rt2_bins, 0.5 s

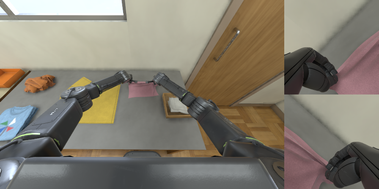R 668 -106 841, 7 -1 -100, 99 -8 7, 0, tips 13 38 102, 17 49 105, 3 49 104, -11 46 102, -24 48 92. L 682 98 842, 7 -1 -100, -99 8 -7, 0, tips 13 -39 102, 17 -50 105, 4 -49 103, -11 -47 102, -23 -48 92. Base. Head 0 54. Camera 128 0 1445, 58 0 -82, 0 -100 0

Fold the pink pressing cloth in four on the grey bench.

0 128 129 151 128 128 128 255 128 128 128 128 128 128 128 128 128 128 128 128 128 128 128 126 129 153 128 128 128 253 128 128 128 128 128 128 128 128 128 128 128 128 128 128 128 128 128 128 128 128
